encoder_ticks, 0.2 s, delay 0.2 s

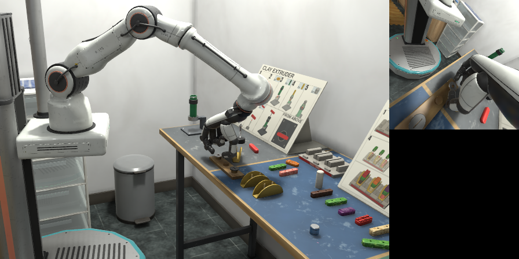R joints 24 50 74 -16 109 169, 574 -166 21, 2 2 -100, -59 81 0, 20, tips 24 37 155, 24 95 157, 9 62 103, -14 58 87, -31 57 80. Torso joints 466. Base. Camera 278 -1434 549, 15 94 -32, 99 -16 1
2319,2612,2887,1867,3283,3973,20,24,37,155,24,95,157,9,62,103,-14,58,87,-31,57,80,466,0,0,2048

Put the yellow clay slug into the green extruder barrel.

2322,2592,2889,1858,3308,3953,20,24,37,155,24,96,156,9,62,106,-14,58,92,-31,57,83,466,0,0,2048
